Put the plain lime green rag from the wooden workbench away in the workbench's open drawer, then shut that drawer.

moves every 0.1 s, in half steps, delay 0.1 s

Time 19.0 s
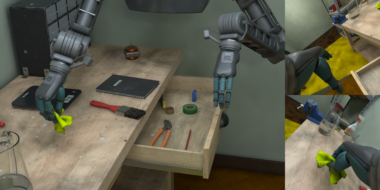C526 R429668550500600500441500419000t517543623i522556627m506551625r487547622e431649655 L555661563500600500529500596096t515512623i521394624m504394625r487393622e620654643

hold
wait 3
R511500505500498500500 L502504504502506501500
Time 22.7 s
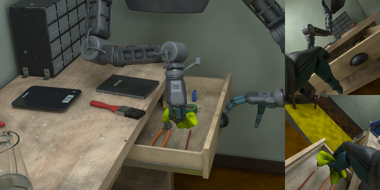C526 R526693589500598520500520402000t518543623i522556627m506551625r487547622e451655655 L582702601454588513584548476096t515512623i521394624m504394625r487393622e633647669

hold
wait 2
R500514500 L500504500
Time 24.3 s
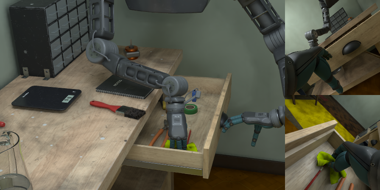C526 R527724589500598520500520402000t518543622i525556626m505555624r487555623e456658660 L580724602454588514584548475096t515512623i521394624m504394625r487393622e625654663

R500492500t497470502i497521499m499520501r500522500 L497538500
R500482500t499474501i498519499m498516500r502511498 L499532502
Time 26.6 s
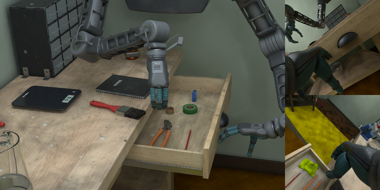C526 R511672580500598520500520402048t515516624i521578625m504578625r488578621e443648649 L576733603454588513584548475096t515512623i521395625m504395625r487393622e621657662

L441502517
L421504522i500496499
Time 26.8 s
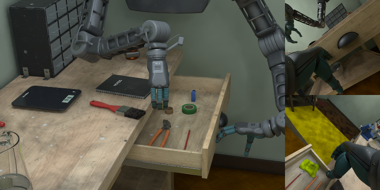C526 R512672580500598519501519402048t515516624i521578625m504578625r488578621e443648649 L572733604454588513585548476096t515512623i521398625m504396626r488394622e620658664

L404504528i500495498m500496499
L396502529500500500500i500495498
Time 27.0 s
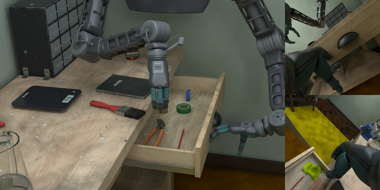C526 R511672580500598519500519402048t515516624i521578625m504578625r488578621e443648649 L564733606454588513584548476096t515512623i521397625m504396626r488394622e617659666

L393502530i500494498m500496500r500499500
L393502530m500495500r500498500
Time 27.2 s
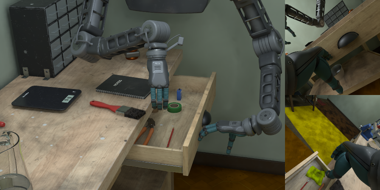C526 R511672580500598520500520402048t515516624i521578625m504578625r488578621e443648649 L554733609454588513584548476096t515512623i521397625m504396625r488394622e614661668

L393500530i499493498
L393500530m499495499r500500499
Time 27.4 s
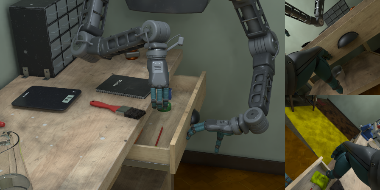C526 R511672580500598520500520402048t515516624i521578625m504578625r488578621e443648649 L543733612454588513584548476096t515512623i522396625m505395626r488393622e610662670

L393500530i499494498
L394498528
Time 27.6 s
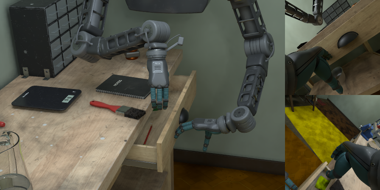C526 R511672580500598520500520402048t515516624i521578625m504578625r488578621e443648649 L533733616454588513584548476096t515512623i521395624m504394626r488393621e606664672

L400498527r500500501
L409498524r500500501
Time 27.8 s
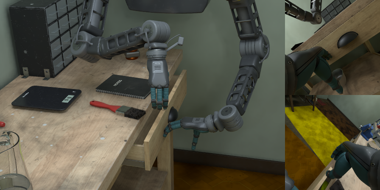C526 R511672580500598520500520402048t515516624i521578625m504578625r488578621e443648649 L522733619454588513584548476096t515512623i521394624m504394625r488393621e601665672

L426498518
L441498514
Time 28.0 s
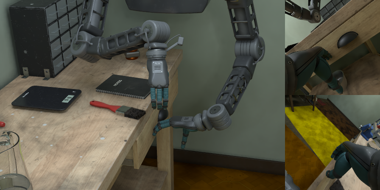C526 R511672580500598520500520402048t515516624i521578625m504578625r488578621e443648649 L514733621454588513584548476096t515512623i521394624m504393625r488393622e598666673

L457498509e486502495
L467498508e497500490
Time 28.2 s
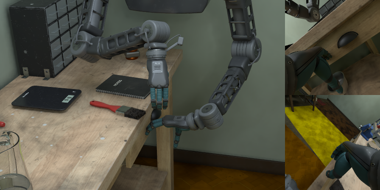C526 R511672580500598519500519402048t515516624i521578625m504578625r488578621e443648649 L509733622454588513584548476096t515512623i521394624m504393625r488393622e596667672

L472498505m499498499e501500488
L474500506i500498499e500502490
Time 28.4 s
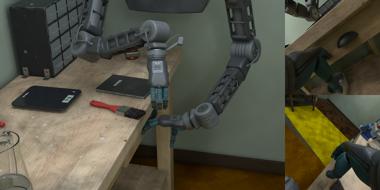C526 R511672580500598519500519402048t515516624i521578625m504578625r488578621e443648649 L505733623454588513584548476096t515512623i521391623m504391625r488393622e596667671

L478500507i500503501m500502500
L477500508m501502501
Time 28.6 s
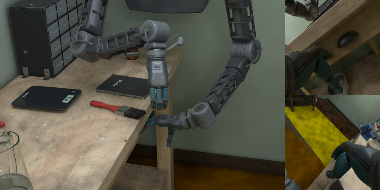C526 R511672580500598519500519402048t515516624i521578625m504578625r488578621e443648649 L504733623454588513584548476096t515512623i521393623m503392624r488393622e596667671

L477502508i501500500
hold
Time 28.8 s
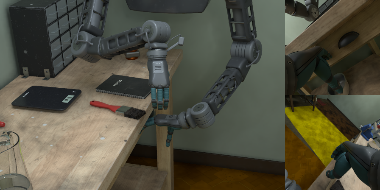C526 R512672580500598519501519402048t515516624i521578625m504578625r488578621e443648649 L503732623453587513584548476096t515512623i521397625m504396625r488394622e596667671

Lm500496500
Li500494498m500495500r499497499
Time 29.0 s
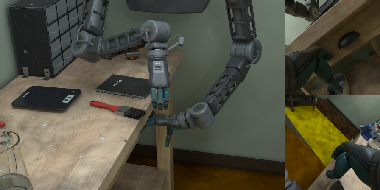C526 R512672580500598519501519402048t515516624i521578625m504578625r488578621e443648649 L503732623453587513584549476096t515512623i521398625m504398626r488396622e595667671

L488504506m500494500
L502502504m500493499r499496498
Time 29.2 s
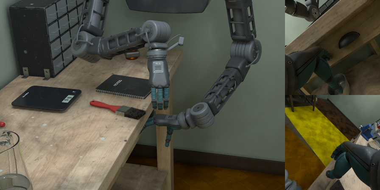C526 R512672580500598519500519402048t515516624i521578625m504578625r488578621e443648649 L503733623453587513584549476096t515512623i521398625m504397626r488395622e596667671

L522498496i500495498m500493499
L554492487i500497499m500494499
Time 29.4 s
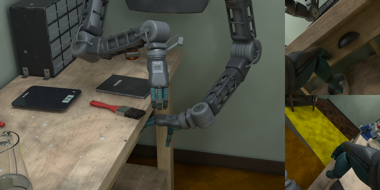C526 R511672580500598520500520402048t515516624i521578625m504578625r488578621e443648649 L504732623453587513584549476096t515512623i521394624m504392625r487392621e597667671

L585490474i500500501m500499500r500501501
L596488472m500502500
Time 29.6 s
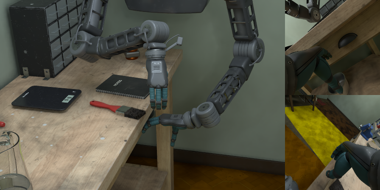C526 R511672580500598519500519402048t515516624i521578625m504578625r488578621e443648649 L513731621454588513584548476096t515512623i521393623m504390625r487392621e602665671

L589488475m500503500
L569492483
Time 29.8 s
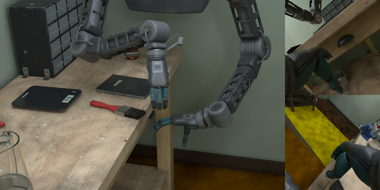C526 R511672580500598519500519402048t515516624i521578625m504578625r488578621e443648649 L523730618454588513584548476096t515512623i521394624m504392625r487393622e608663670

L546494486
L523496492
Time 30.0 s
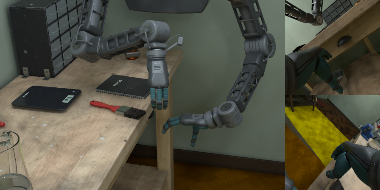C526 R511672580500598519500519402048t515516624i521578625m504578625r488578621e443648649 L529729616454588513584548476096t515512623i521394624m504393625r487393622e611662670

hold
hold
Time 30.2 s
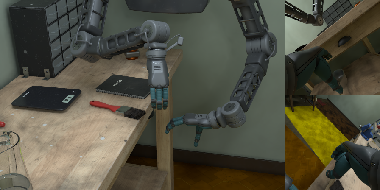C526 R511672580500598519500519402048t515516624i521578625m504578625r488578621e443648649 L530729616454588513584548476096t515512623i521394624m504393625r487393622e611662670

hold
hold
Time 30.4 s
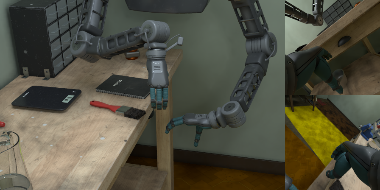C526 R511672580500598520500520402048t515516624i521578625m504578625r488578621e443648649 L530729616454588513584548476096t515512623i521394624m504393625r487393622e611662670

hold
L500500500
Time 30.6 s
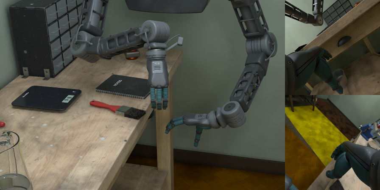C526 R511672580500598520500520402048t515516624i521578625m504578625r488578621e443648649 L530729616454588513584548476096t515512623i521394624m504393625r487393622e611662670

hold
hold
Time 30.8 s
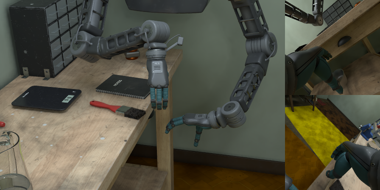C526 R511672580500598519500519402048t515516624i521578625m504578625r488578621e443648649 L530729616454588513584548476096t515512623i521394624m504393625r487393622e611662670

hold
hold
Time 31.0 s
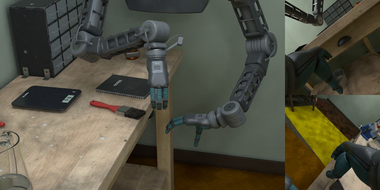C526 R511672580500598519500519402048t515516624i521578625m504578625r488578621e443648649 L530729616454588513584548476096t515512623i521394624m504393625r487393622e611662670

done
